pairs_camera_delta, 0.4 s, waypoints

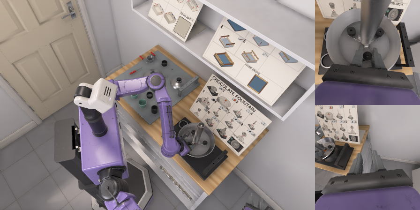R 431 413 1006, 39 -36 85, 89 39 -25, 31. L 188 221 1291, 61 5 79, 52 72 -46, 28. Base. Camera 1325, 0 -53 -85

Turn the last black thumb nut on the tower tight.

R: position x=-2 y=-1 z=-1 rotation rx=+0.0 ry=+0.1 rz=-0.1 | L: position x=+2 y=+4 z=-4 rotation rx=+0.0 ry=+0.1 rz=+0.0 grip=-1 | base forward=+0 left=+0 turn_left=+0.0
